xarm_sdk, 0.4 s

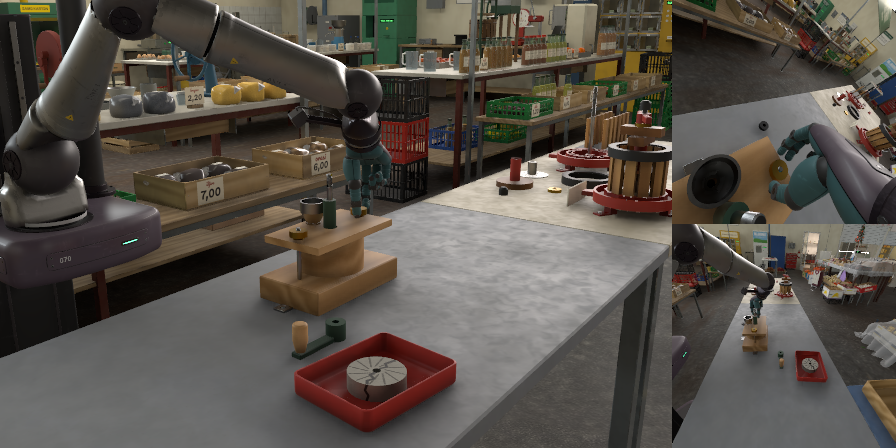R 424 385 130, 1 0 -100, -51 86 0, 38, tips 15 20 124, 23 74 125, 6 73 125, -10 40 66, -22 39 60. Base. Camera 1155 -554 446, -62 74 -28, 77 64 -1
arm.set_servo_cartesian([424.2, 385.0, 129.5, -179.7, 0.6, -149.5])
arm.set_gripper_position(336)
arm.move_thumb(15.2, 20.4, 124.1)
arm.move_index(23.3, 73.7, 125.5)
arm.move_middle(6.0, 73.1, 125.1)
arm.move_ring(-10.1, 40.3, 65.8)
arm.move_little(-21.7, 38.6, 60.0)
base.move(0.0, 0.0, 0.0)

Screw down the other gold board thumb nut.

arm.set_servo_cartesian([425.0, 383.9, 127.8, -180.0, -0.2, -90.2])
arm.move_thumb(15.4, 20.6, 124.1)
arm.move_index(23.3, 73.6, 125.5)
arm.move_middle(6.0, 73.0, 125.1)
arm.move_little(-21.4, 38.6, 60.1)
base.move(-0.1, -0.1, 0.0)
